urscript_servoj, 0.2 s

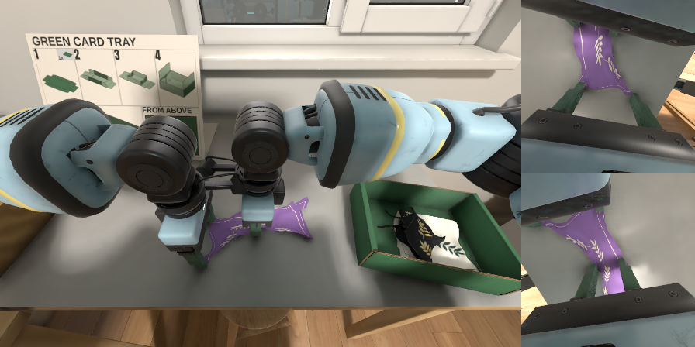R joints 131 15 -92 104 93 -85 -2, 454 11 793, 2 5 -100, 100 2 2, 37. L joints 127 35 -88 124 92 -89 -1, 415 105 793, 1 -4 -100, -100 -1 -1, 82. Torso joints 248. Base. Head 0 46. Camera 239 0 1149, 70 0 -71, 0 -100 0
servoj([2.2855, 0.2552, -1.6062, 1.8202, 1.6218, -1.4840, -0.0324]) # right
rq_move(169) # right
servoj([2.2222, 0.6183, -1.5332, 2.1670, 1.6024, -1.5605, -0.0153]) # left
rq_move(65) # left
set_torso([0.248])
set_base([0.000, 0.000, 0.0000])
set_head([-0.0010, 0.7986])

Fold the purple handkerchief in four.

servoj([2.2665, 0.2524, -1.6264, 1.8211, 1.6065, -1.4740, -0.0302]) # right
rq_move(158) # right
servoj([2.2034, 0.6168, -1.5522, 2.1558, 1.5804, -1.5505, -0.0248]) # left
rq_move(63) # left
set_torso([0.247])
set_base([0.000, 0.000, -0.0002])
